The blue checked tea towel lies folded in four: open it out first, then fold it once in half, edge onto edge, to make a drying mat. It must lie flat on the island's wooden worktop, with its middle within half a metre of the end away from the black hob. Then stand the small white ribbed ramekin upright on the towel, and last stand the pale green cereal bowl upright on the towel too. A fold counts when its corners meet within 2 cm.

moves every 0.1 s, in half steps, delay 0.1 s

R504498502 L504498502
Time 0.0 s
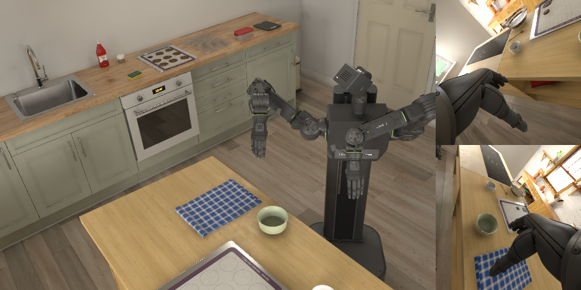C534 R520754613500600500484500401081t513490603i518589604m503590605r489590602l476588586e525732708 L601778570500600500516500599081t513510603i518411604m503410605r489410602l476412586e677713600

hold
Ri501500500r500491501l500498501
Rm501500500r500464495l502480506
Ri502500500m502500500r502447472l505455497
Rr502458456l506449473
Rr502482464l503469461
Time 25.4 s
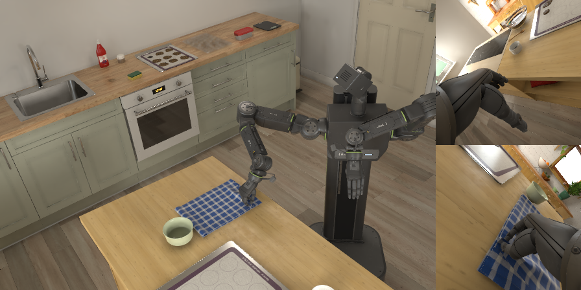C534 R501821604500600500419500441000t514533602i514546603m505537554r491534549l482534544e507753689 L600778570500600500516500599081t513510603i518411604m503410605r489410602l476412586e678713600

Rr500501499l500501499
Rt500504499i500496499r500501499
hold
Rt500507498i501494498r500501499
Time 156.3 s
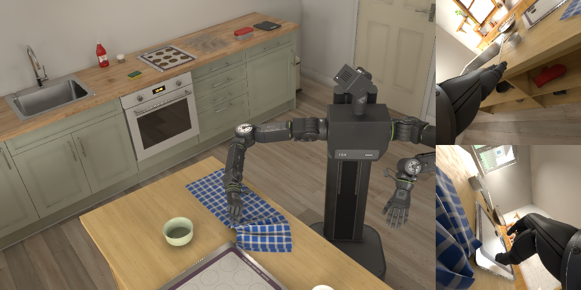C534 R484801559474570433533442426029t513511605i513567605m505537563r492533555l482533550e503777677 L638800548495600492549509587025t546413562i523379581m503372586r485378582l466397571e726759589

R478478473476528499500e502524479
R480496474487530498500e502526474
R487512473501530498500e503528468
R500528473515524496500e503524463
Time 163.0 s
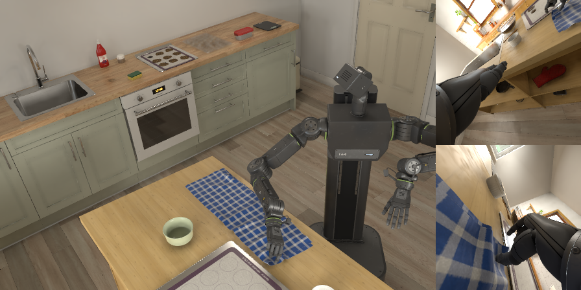C534 R520818522468582453526460412029t512511605i513567605m505537563r492533555l482533550e517800637 L639800548495600492549509587025t546413562i523379581m503372586r485378582l466397571e727759589

R519498489t503500499
R512498495
hold
hold
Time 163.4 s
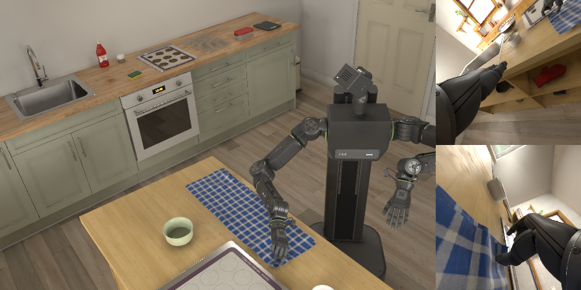C534 R523819520467582453526460412029t513511604i513567605m505537563r492533555l482533550e519801634 L639800548495600492549509587025t546413562i523379581m503372586r485378582l466397571e727759589

hold
Rt501500501
Rt500500501
hold
R502500501
R503500499
R503500495
R505500491t500501500
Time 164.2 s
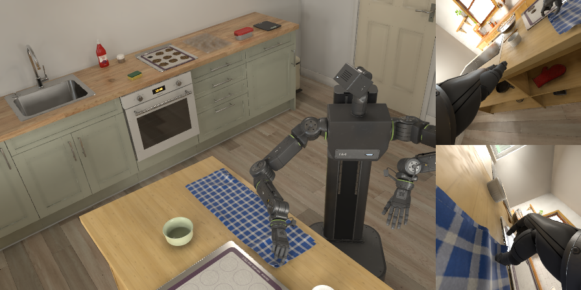C534 R524818520468582453526459412029t513511605i513567605m505537563r492533555l482533550e519801634 L639800548495600492549509587025t546413562i523379581m503372586r485378582l466397571e727759589

R505500489
R506500487
R505498487
R505498489t501500500
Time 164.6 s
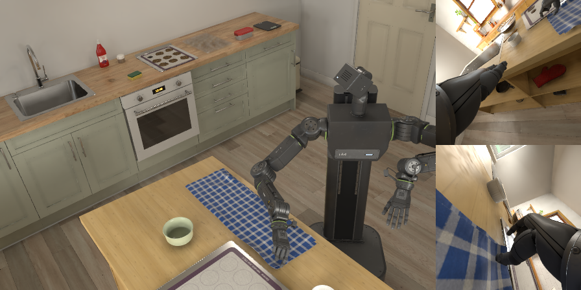C534 R524819518468582453526459412029t512511605i513567605m505537563r492533555l482533550e520801632 L639800548495600492549509587025t546413562i523379581m503372586r485378582l466397571e727759589

R505498491
hold
hold
hold
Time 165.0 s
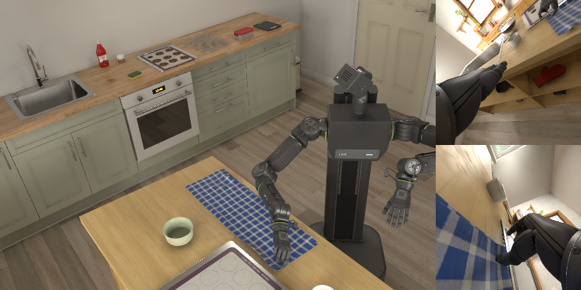C534 R525818516468582453526460412029t512511605i513567605m505537563r492533555l482533550e521801631 L639800548495600492549509587025t546413562i523379581m503372586r485378582l466397571e727759589

Rt501501500
hold
R502500501
R500500500
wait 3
R501486503
R502472505
R496456516
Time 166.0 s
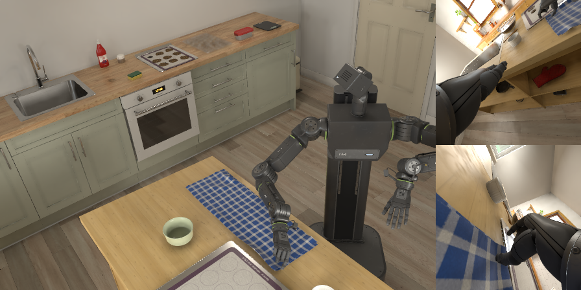C534 R525818516468582453526460412029t513511604i513567605m505537563r492533555l482533550e521801630 L639800548495600492549509587025t546413562i523379581m503372586r485378582l466397571e727759589

R489448535501502498500
R477448563500506496500
R465454588499510493500
R454462609500512491500
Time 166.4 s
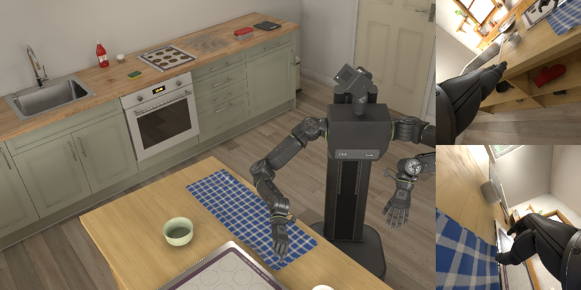C534 R523811520468582453525459412028t513511605i513567605m505537563r492533555l482533550e518799633 L639800548495600492549509587025t546413562i523379581m503372586r485378582l466397571e727759589

R446468625501514489500
R442472632501514489500t499500500e441436627
R442474637501514489500
R441472638501516489500
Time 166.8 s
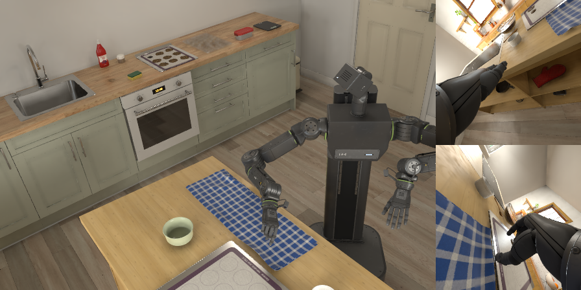C534 R515806538469584455516458411028t513511605i513567605m505537563r492533555l482533550e509793650 L639800548495600492549509587025t546413562i523379581m503372586r485378582l466397571e727759589

R441472638501516489500
R445472636502514492500
R448474635502512492500e515300617
R450482638503512490500
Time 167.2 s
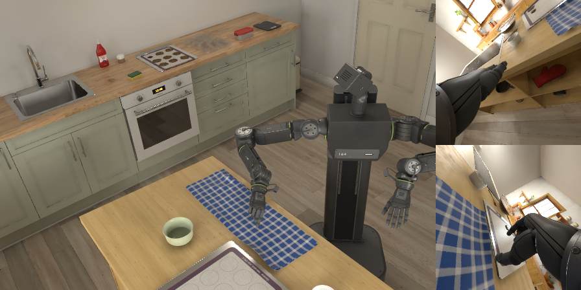C534 R505802559469585457506457410028t512511605i513567605m505537563r492533555l482533550e503771673 L638800548495600492549509587025t546413562i523379581m503372586r485378582l466397571e727759589

R449488642503514490500
R448496648503514490500
R448502648503514490500
R448506648503514490500
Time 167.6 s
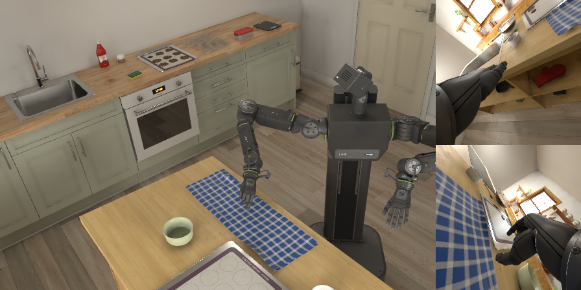C534 R498800580470586459499457410028t512511605i513567605m505537563r492533555l482533550e509748690 L639800548495600492549509587025t546413562i523379581m503372586r485378582l466397571e727759589

R450508647502514492500
R450510647502512492500
R451510646502512492500
R451510646502512492500
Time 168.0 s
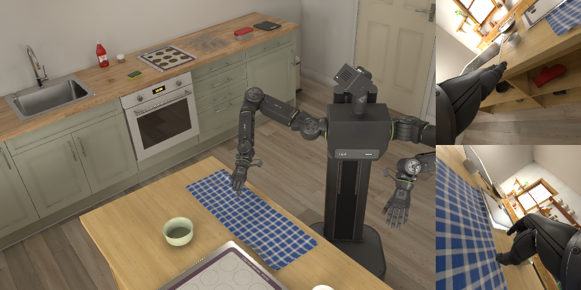C534 R490801603471588462491458410028t512511605i513567605m505537563r492533555l482533550e519743707 L638800548495600492549509587025t546413562i523379581m503372586r485378582l466397571e726759589

R451508646502512492500
R451508646501512494500
R451508646501512494500
R452508644501512494500
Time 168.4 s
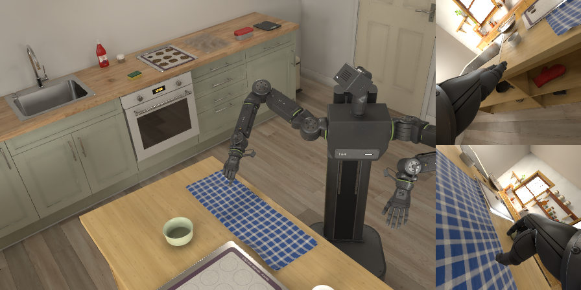C534 R482803625472589464483459411028t512511605i513567605m505537563r492533555l482533550e529740719 L638800548495600492549509587025t546413562i523379581m503372586r485378582l466397571e726759589

R452510639501512494500
R457516626501512494500
R464522612
R473532589502506496500
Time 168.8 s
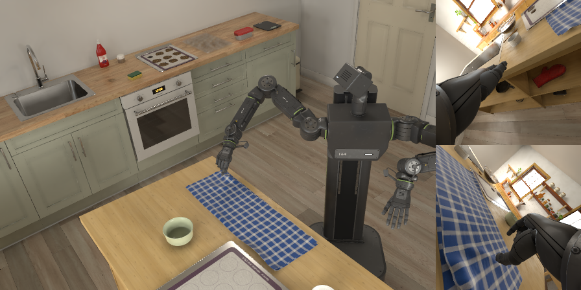C534 R474804647473590466476459412028t512511605i513567605m505537563r492533555l482533550e538738725 L639800548495600492549509587025t546413562i523379581m503372586r485378582l466397571e726759589

R480538571
R486544554
R490542542
R493536532
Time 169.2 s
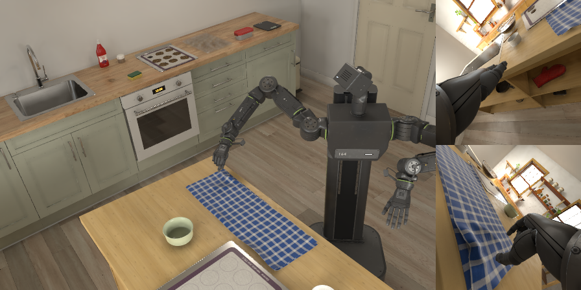C534 R470810659474590466473460412028t512511605i513567605m505537563r492533555l482533550e539741728 L638800548495600492549509587025t546413562i523379581m503372586r485378582l466397571e726759589

R495528524
R496518516
hold
hold
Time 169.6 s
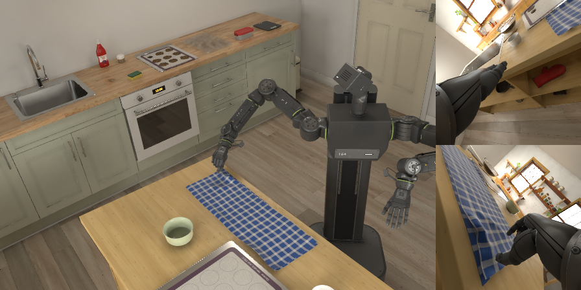C534 R469815663474591467473460412028t512511605i513567605m505537563r492533555l482533550e538745729 L638800548495600492549509587025t546413562i523379581m503372586r485378582l466397571e726759589

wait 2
R502500501
R502502501
R502506501
R502510501
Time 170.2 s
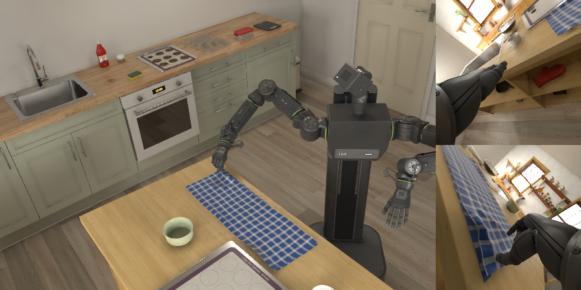C534 R468816664474591467473460412028t512511605i513567605m505537563r492533555l482533550e538745729 L638800548495600492549509587025t546413562i523379581m503372586r485378582l466397571e726759589

R504512502
R504512502
R504510502
R502510501
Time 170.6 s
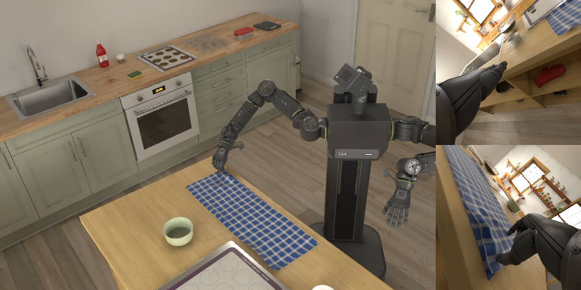C534 R469818664474591467473460412028t512512605i513567605m505537563r492533555l482533550e538747729 L638800548495600492549509587025t546413562i523379581m503372586r485378582l466397571e726759589

R502510501t501499500
R502498501
hold
Rt502497500
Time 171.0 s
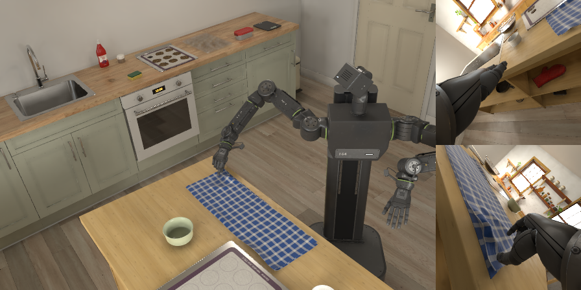C534 R469819664474591467473460412027t511513604i513567605m505537563r492533555l482533550e537747729 L639800548495600492549509587025t546413562i523379581m503372586r485378582l466397571e726759589

Rt502497500
hold
Rt502497501
R501498503
R498500504
R496500507
R495500511t501497500
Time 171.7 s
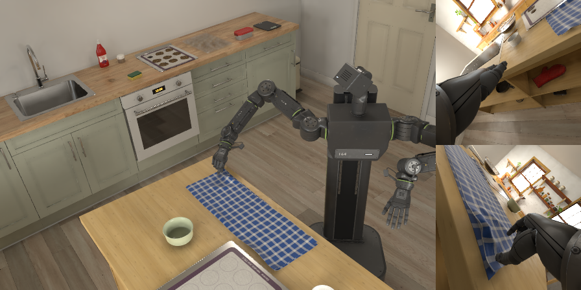C534 R469818664474591467473460412028t513511605i513567605m505537563r492533555l482533550e538747729 L639800548495600492549509587025t546413562i523379581m503372586r485378582l466397571e726759589

R492500516
R490500520
R488500523t499496500
R487500525
